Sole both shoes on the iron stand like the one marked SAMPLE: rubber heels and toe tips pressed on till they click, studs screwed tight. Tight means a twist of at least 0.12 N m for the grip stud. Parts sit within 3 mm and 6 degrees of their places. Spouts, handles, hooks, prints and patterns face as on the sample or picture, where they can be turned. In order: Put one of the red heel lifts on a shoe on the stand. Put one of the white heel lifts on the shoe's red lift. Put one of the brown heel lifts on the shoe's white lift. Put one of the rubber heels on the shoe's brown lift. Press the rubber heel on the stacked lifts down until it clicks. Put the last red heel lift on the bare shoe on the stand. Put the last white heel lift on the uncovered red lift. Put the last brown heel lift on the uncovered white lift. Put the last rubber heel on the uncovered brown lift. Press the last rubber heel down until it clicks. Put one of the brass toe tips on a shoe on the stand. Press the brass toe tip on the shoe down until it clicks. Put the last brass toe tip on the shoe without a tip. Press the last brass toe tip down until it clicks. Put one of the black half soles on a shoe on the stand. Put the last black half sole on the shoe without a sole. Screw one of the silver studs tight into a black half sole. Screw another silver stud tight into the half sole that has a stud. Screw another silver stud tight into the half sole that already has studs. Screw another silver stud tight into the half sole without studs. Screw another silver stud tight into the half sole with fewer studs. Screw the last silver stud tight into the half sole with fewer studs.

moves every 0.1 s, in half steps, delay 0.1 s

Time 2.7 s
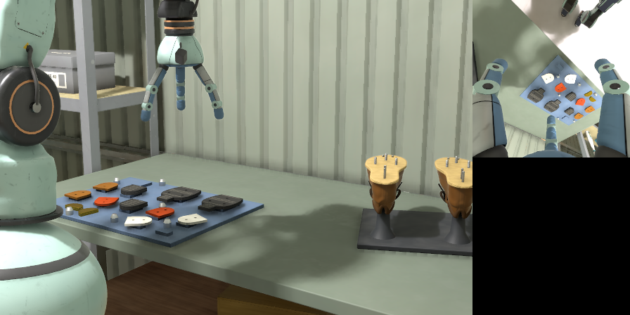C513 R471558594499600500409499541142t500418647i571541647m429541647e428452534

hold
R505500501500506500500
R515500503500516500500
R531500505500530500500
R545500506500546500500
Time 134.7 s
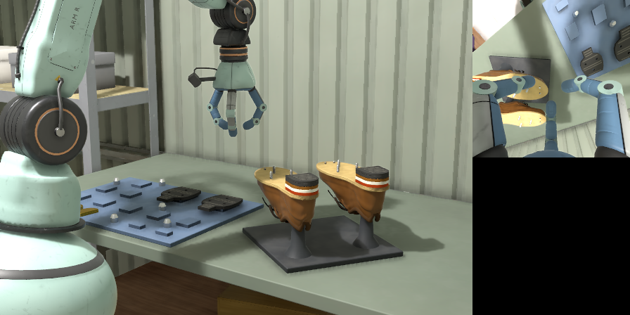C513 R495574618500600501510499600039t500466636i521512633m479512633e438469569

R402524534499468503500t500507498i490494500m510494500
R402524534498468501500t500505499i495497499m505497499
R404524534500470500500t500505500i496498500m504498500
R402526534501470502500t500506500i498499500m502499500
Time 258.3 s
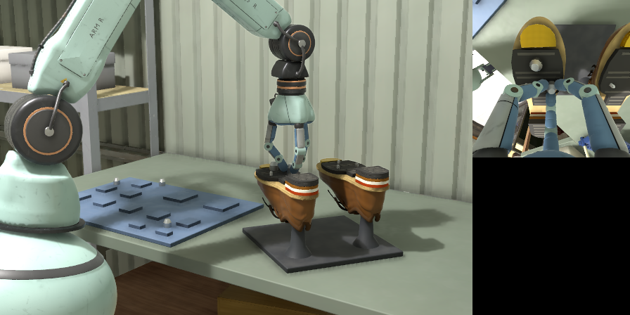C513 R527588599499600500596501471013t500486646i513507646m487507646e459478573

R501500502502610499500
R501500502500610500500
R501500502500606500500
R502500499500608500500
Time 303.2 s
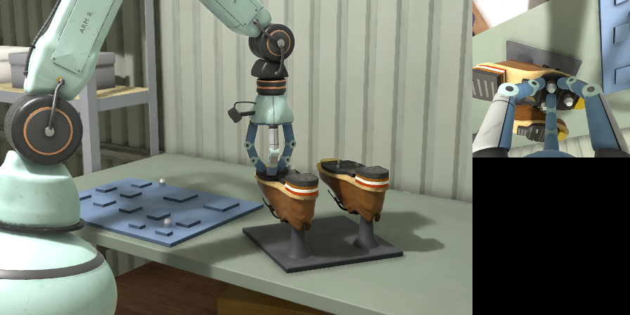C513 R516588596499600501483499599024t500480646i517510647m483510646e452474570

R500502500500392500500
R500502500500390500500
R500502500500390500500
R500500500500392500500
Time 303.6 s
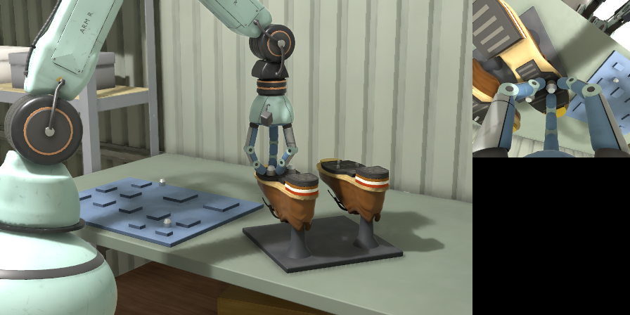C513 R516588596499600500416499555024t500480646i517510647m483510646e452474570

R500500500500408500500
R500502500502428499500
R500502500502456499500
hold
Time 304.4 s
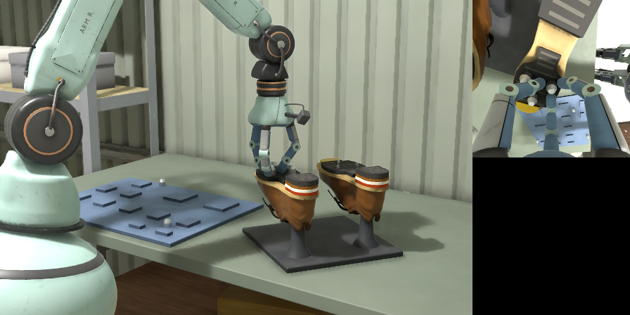C513 R516588596499600501402499481024t500480646i517510647m483510646e452474570

R500500500500510500500t500504500m504498500
R500500500500514500500t500504500m504497500
R501500502500530500500t500504500i499499499m500499500
R501500502500548500500t500502499i495497497m504498498
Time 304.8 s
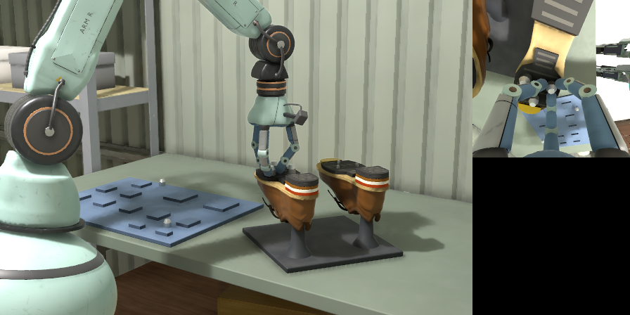C513 R516588596499600501401499490016t500484647i514508647m486508647e452474570

R500500500500574500500t500506496i488493493m510494494
R500500500500596500500t500511494i482490490m515490491
R500500500500608500500t500512494i482491490m515490491
R500500500500608500500
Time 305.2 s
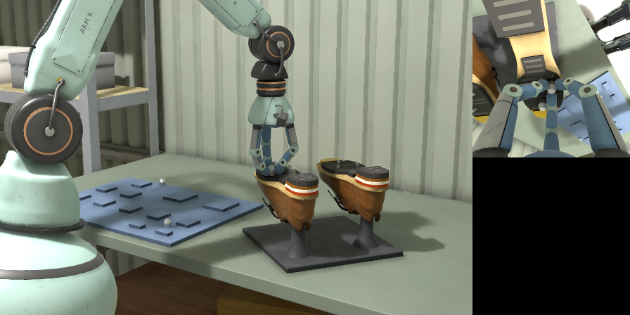C513 R516588596499600501409499542013t500486646i513507646m488508646e452474570

R502500499500608500500
R500500500500608500500
R500500500500608500500m514490491
R500500500501608502500
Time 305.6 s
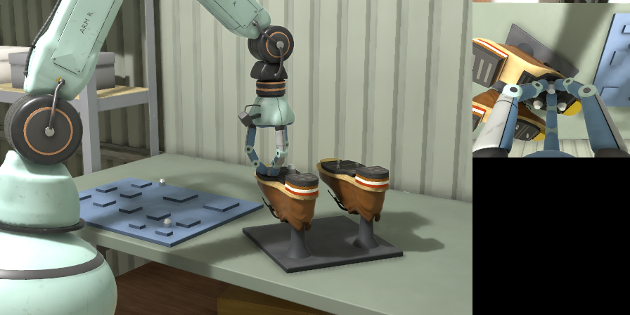C513 R516588596500600500470500595012t500486646i513507646m488508646e452474570

R500500500501610502500
R500500500500608500500
R500500500500608500500
R500500500500610500500
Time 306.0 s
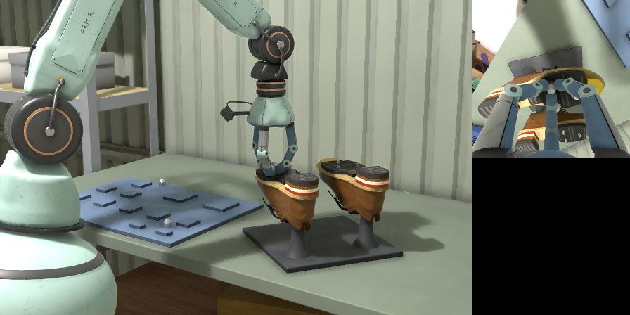C513 R516589596500600500549500587012t500486646i512507646m488508646e452474570

R500500500500608500500
R500500500500606500500
R500500500500606500500
R498500501502608499500
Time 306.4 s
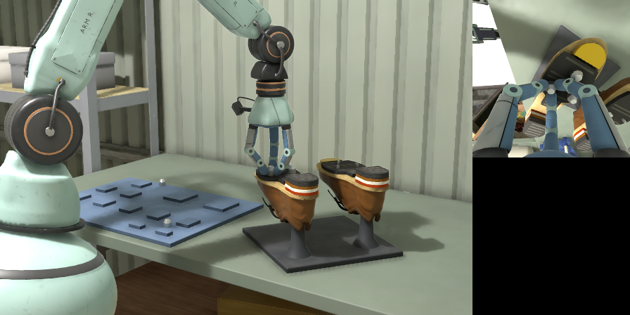C513 R516589596499600500597501523012t500486646i512507646m488508646e452474570

R498500501502608499500
R500500500500608500500
R500500500500610500500
R501500502500608500500
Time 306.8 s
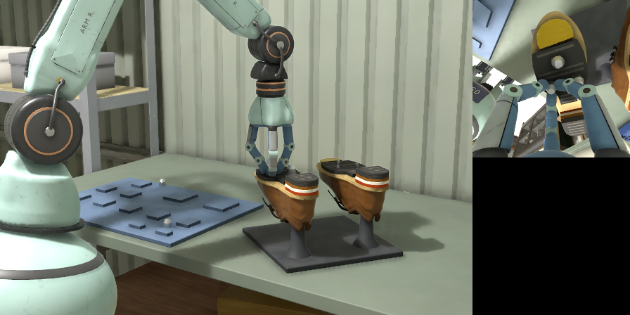C513 R516589596499600500583501444012t500486646i512507646m488508646e452474570

R501500502500608500500
R501500502502608499500t500512494i485491492m514489491
R501500502502610499500
R501500502500608500500
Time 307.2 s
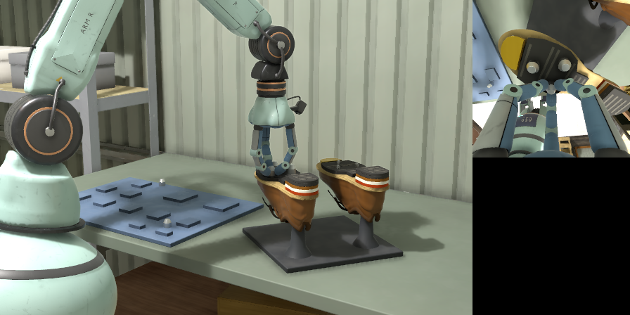C513 R516589596499600500514500401012t500486646i512508646m488508646e452474570

R501500502500608500500
R501500502500606500500
R501500502500592500500
R501500502500574500500
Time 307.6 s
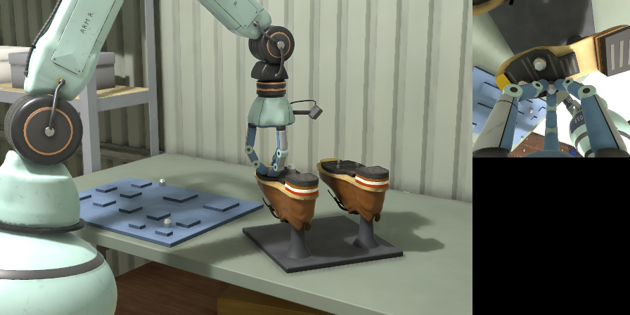C513 R516589596499600500438500422012t500486646i512508647m488508646e452474570

R501500502500542500500
R501500502500514500500
hold
hold
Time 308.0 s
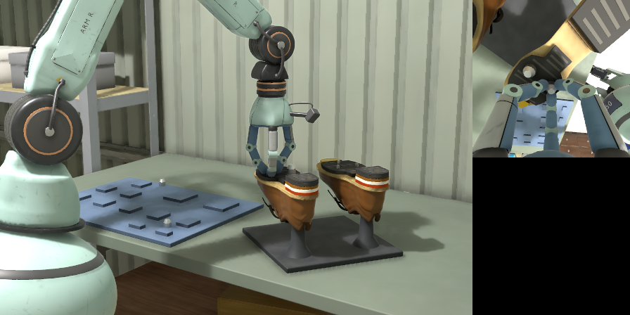C513 R516589596499600500414499448012t500486646i512508647m488508646e452474570

R501500502500494500500t500509495i488493493m511492493
R501498502500488500500t500503499i496497498m504497498
R501498502500472500500t500499500i501500500m499501500
R501498502500450500500t500497500i503501500m497502500
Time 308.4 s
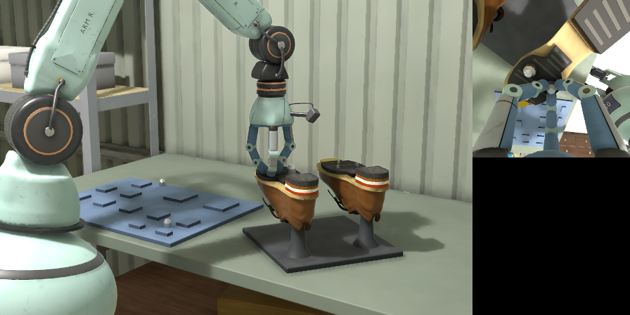C513 R516588596499600500416499445013t500486646i512508647m488508646e452474570

R501498502500426500500t500496500i503502500m497502500
R500498500502408499500
R500498500502398499500t500499500
R500498500500396500500t500499500i502500500m499500500
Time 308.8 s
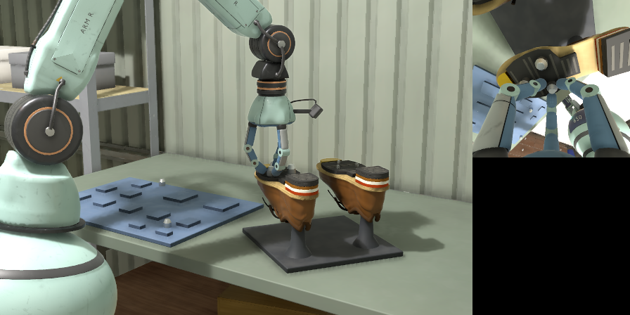C513 R516588596499600501456500410021t500482646i515510647m485510646e452474570

R500500500500396500500m499500500
R499500498500396500500
R499500498500398500500t500499500m499500500
R498500501500396500500
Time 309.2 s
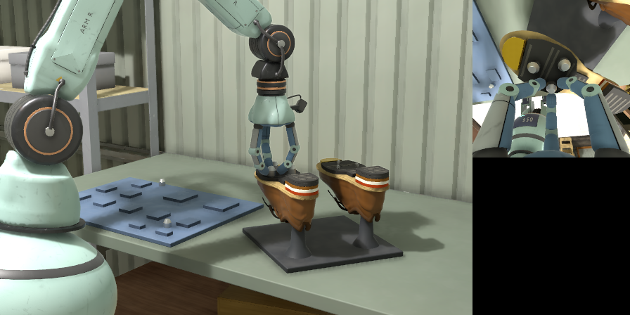C513 R516588596499600501533501406023t500481646i517510647m484510646e452474570

R500502500500396500500
R500502500500396500500
R500502500500396500500
R500500500500400500500
